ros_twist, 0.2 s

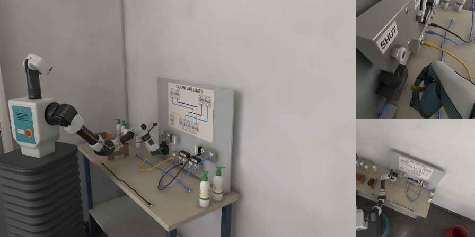R 582 -437 59, 52 -4 -85, -49 -83 -26, 1, tips 15 34 107, 19 55 108, 7 46 63, -10 43 56, -22 42 51. Base. Camera -1092 -1308 809, 89 38 -26, 40 -92 0

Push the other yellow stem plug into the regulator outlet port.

twist: {linear: {x: 0.007, y: -0.002, z: 0.002}, angular: {x: 0.00, y: 0.00, z: 0.00}}
gripper: {position: 0.000}
thumb: {thumb_x: -0.002, thumb_y: -0.010, thumb_z: 0.005}
index: {index_x: -0.002, index_y: 0.007, index_z: 0.005}
middle: {middle_x: 0.000, middle_y: 0.000, middle_z: 0.000}
ring: {ring_x: 0.000, ring_y: 0.000, ring_z: 0.000}
little: {little_x: 0.000, little_y: 0.000, little_z: 0.000}
cmd_vel: {linear: {x: 0.000, y: 0.000}, angular: {z: 0.00}}
